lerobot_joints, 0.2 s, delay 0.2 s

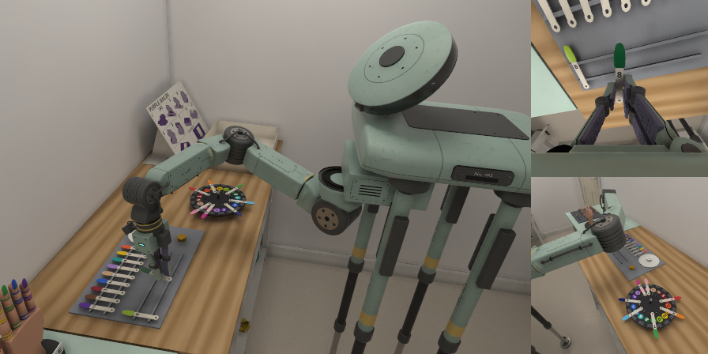R joints 30 105 -89 98 -68 90 82, 683 182 91, -12 3 -99, -26 -97 0, 11. Torso joints 618. Base. Camera 358 928 853, 7 -86 -50, -99 -12 7
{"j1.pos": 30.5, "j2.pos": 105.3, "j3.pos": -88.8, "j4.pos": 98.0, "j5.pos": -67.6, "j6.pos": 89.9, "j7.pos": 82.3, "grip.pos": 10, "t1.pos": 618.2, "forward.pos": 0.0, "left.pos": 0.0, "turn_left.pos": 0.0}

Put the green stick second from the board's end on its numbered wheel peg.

{"j1.pos": 52.1, "j2.pos": 107.8, "j3.pos": -85.9, "j4.pos": 111.3, "j5.pos": -65.8, "j6.pos": 85.7, "j7.pos": 103.1, "grip.pos": 7, "t1.pos": 617.9, "forward.pos": -0.1, "left.pos": -0.2, "turn_left.pos": 0.0}
